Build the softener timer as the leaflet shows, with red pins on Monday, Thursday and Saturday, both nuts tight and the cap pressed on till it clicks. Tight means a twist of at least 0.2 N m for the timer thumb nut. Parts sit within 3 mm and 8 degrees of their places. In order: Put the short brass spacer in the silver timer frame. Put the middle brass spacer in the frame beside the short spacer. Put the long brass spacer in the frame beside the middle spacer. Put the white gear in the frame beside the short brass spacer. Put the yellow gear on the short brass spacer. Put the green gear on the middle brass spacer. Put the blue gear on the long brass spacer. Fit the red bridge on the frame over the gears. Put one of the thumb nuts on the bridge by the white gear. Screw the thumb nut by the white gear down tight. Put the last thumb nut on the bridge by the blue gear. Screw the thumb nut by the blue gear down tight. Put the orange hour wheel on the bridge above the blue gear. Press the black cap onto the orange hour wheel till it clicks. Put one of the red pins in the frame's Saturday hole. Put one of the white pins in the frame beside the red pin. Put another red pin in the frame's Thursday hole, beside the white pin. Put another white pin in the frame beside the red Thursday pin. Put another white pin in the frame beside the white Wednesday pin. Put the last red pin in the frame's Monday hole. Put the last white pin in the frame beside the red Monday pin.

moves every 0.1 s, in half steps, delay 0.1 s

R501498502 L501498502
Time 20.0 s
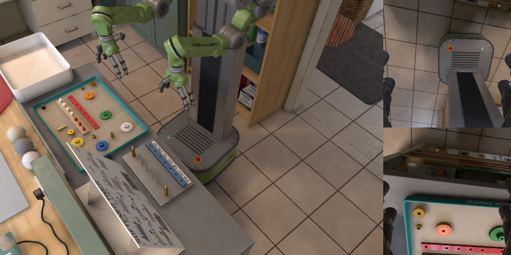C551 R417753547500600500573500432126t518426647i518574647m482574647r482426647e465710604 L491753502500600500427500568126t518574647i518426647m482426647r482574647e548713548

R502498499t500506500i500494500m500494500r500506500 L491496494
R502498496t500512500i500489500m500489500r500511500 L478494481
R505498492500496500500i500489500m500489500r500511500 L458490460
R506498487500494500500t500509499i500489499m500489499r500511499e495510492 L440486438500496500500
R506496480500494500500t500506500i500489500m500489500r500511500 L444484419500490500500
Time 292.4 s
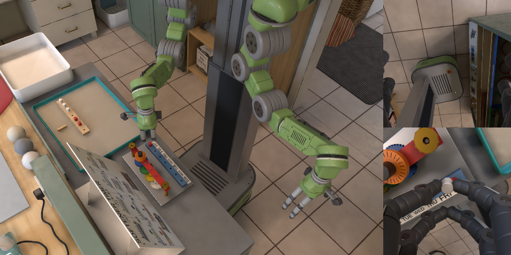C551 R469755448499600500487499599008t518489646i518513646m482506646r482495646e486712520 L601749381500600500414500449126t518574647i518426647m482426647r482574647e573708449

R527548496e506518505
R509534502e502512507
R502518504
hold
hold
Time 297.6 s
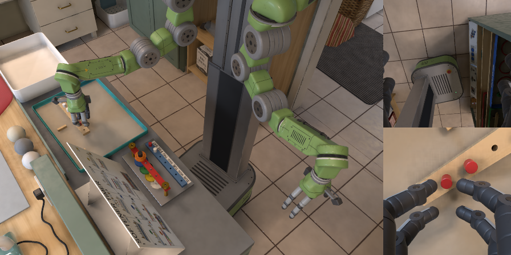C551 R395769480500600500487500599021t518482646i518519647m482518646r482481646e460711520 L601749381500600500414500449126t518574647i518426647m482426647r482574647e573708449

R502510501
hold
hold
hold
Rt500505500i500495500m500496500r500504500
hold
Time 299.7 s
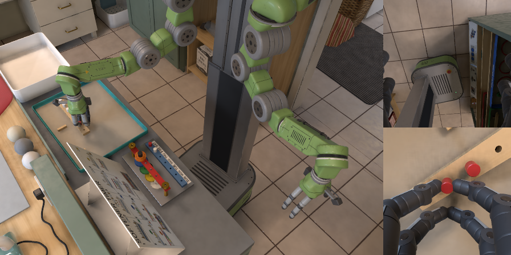C551 R394771480500600500487500599009t518488646i518513646m482505645r482494645e460712520 L601749381500600500414500449126t518574647i518426647m482426647r482574647e573708449

R503462500i500484493
R514438488r500514493
R531428474
R556428453
R580438436
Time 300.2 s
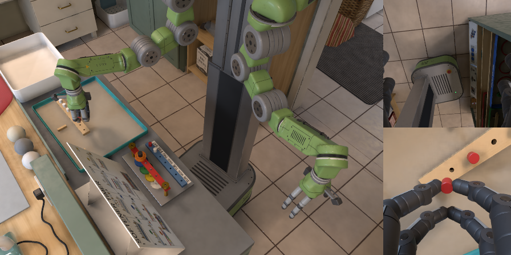C551 R397760477499600500487500599009t518488646i518513646m482505645r482494645e462708520 L601749381500600500414500449126t518574647i518426647m482426647r482574647e573708449

R597450429
R606464429
R611474432
R615480436
R619488441
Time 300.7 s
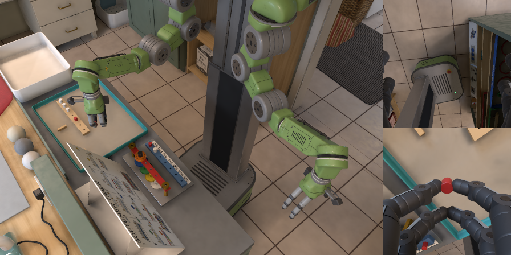C551 R421749460499600500487500599009t518488646i518513646m482505645r482494645e471705516 L601749381500600500414500449126t518574647i518426647m482426647r482574647e573708449

R621492445
R624498451
R626504455
R625514462
R625524469
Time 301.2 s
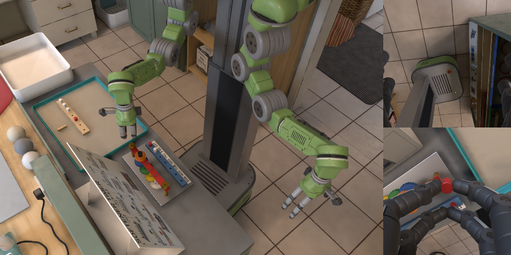C551 R452747445499600500487500599009t518488646i518513646m482505645r482494645e481706514 L601749381500600500414500449126t518574647i518426647m482426647r482574647e573708449

R617536476
R601546483
R569556491
R541560497e511526506
R517550501
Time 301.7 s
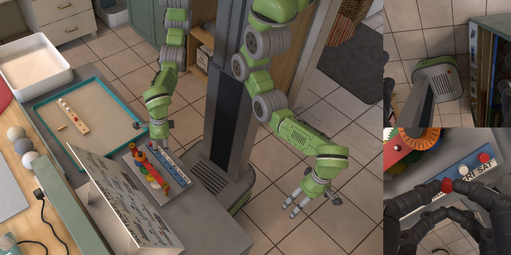C551 R479757439499600500487499599009t518488646i518513646m482505645r482494645e488713513 L601749380500600500414500449126t518574647i518426647m482426647r482574647e573708449

R506534502498502499500
R500518503
hold
hold
hold
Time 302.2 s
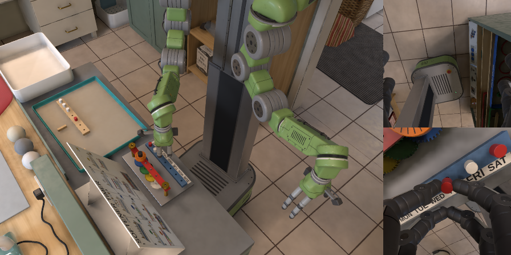C551 R481765439500600500488500599009t518488646i518513646m482505645r482494645e488716514 L601749381500600500414500449126t518574647i518426647m482426647r482574647e573708449

hold
R500500503
R502504504
R502508504
R500510503
R499510502
R499510502
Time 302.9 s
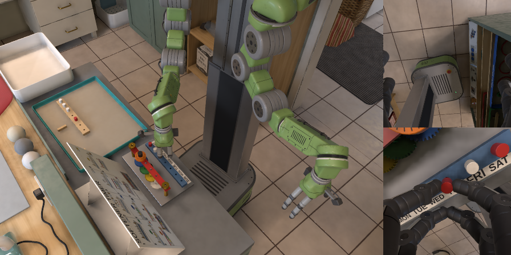C551 R481767439500600500488500599009t518488646i518513646m482505645r482494645e488717515 L601749381500600500414500449126t518574647i518426647m482426647r482574647e573708449

R500510503
R500508503
hold
R500500503
hold
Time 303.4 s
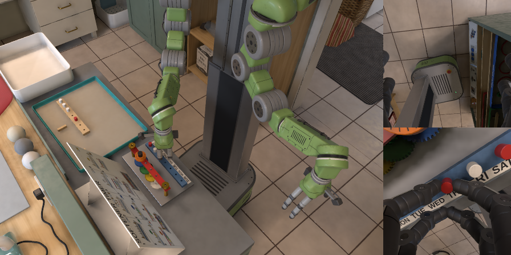C551 R481769439500600500488500599009t518488646i518513646m482505645r482494645e488718515 L601749380500600500414500449126t518574647i518426647m482426647r482574647e573708449

hold
Rt500505498i500492497m500493497r500507497
R500498503t500499500i500499500m500499500r500501500
Ri500501500m500501500r500499500
R500494503t500499500i500502500m500502500r500498500
